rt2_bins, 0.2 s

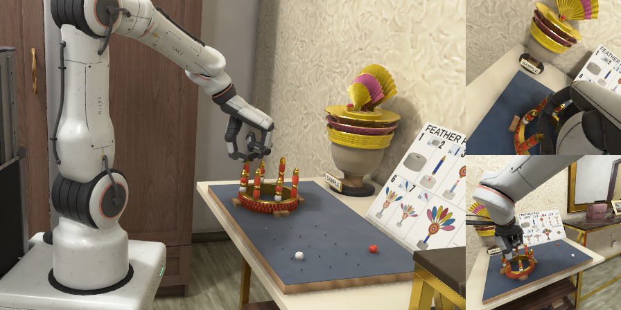R 361 401 125, 0 1 -100, 97 25 0, 0, tips 16 53 156, 33 78 158, 9 64 99, -14 59 88, -31 58 79. Camera 378 -963 527, -4 96 -27, 100 6 6

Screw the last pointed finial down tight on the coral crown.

0 128 128 128 128 128 128 255 131 127 127 127 129 128 128 128 128 128 128 128 128 128 128
